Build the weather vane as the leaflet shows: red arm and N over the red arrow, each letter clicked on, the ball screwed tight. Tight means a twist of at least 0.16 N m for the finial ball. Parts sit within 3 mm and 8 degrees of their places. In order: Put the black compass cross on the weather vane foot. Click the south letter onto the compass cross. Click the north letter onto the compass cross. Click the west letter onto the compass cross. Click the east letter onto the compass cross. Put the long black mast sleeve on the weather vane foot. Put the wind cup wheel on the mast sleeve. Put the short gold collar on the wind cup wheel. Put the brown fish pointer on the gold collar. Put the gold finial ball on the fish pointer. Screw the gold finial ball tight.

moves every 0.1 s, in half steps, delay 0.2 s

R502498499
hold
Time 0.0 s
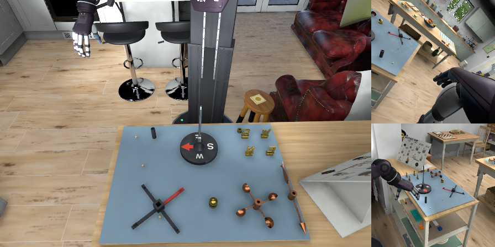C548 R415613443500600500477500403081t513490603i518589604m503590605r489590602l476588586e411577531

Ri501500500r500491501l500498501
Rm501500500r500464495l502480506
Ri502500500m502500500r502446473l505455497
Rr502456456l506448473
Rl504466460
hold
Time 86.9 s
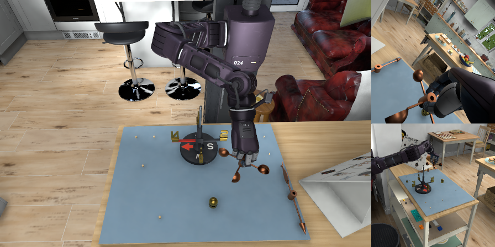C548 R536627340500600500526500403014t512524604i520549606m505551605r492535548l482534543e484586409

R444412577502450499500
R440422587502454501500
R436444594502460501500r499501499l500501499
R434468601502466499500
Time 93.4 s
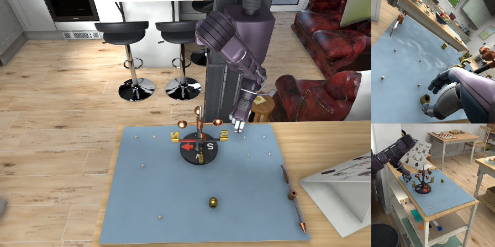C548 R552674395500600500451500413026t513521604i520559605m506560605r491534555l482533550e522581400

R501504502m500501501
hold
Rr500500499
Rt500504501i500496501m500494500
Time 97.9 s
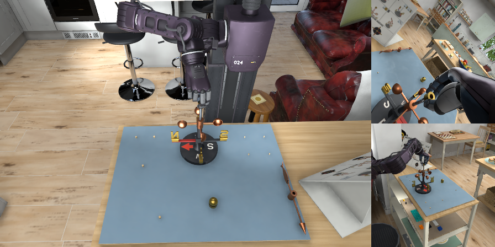C548 R511621374497600497527498404009t513528605i520550605m505549606r492536547l482535543e455586442

hold
hold
hold
R502518501
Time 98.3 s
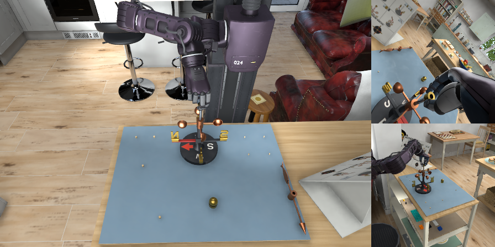C548 R511622374497600497527498404009t513528605i520550605m505549606r492536547l482535543e456586443

R502538501
R502554501e488532495
R502556499e489536493
R502544499
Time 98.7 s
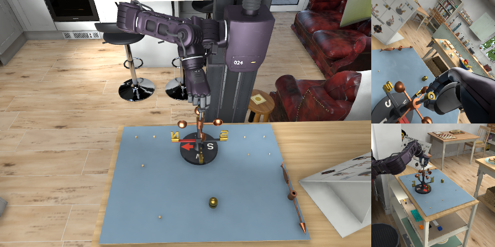C548 R511628374497600497527498404009t513528605i520550605m505549606r492536547l482535543e455589442

R502528501
R503514503
hold
hold
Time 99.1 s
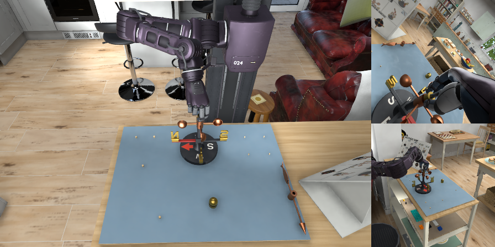C548 R511635374497600497527498404009t513528605i520550605m505549606r492536547l482535543e454593441

Rt501512496i498493497m500495497
Rt500504499i499498499m500498499
R502498499t500499500i500501500m500501500
R502494499t500497500i500503500m500503500
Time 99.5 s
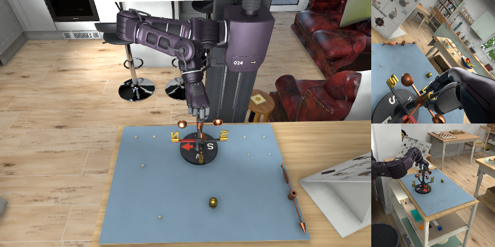C548 R511635374497600497527498404010t513528605i520550605m505549606r492536547l482535543e454593441

R502484501t500495500i500505500m500505500
R502470501t500489499i500512499m500513499r500500503l501498502
R502450501t500492500i500509500m500511500r500499503l500499502
R502432501i500505500m500507500r500498506l500498505
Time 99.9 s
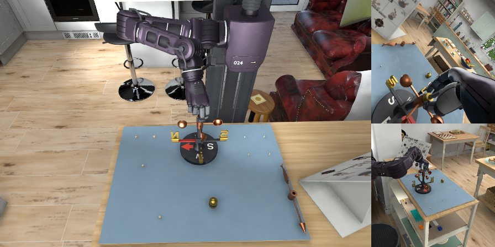C548 R511631374497600497527498404026t513520605i520559605m505558605r492536548l482534544e454592441

R502424501t500499500m501501500r500500504l500499503
R502422501r500500503l500500501e512466505
R502436499r500500502l501499502
R502452501
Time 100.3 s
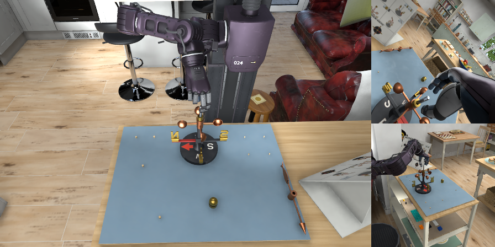C548 R511616374497600497527498404032t513517605i520561605m506561605r492535553l482533547e456586442

R502476501r500500502
Rr500500501l500500501
R502498499
Rr500499501
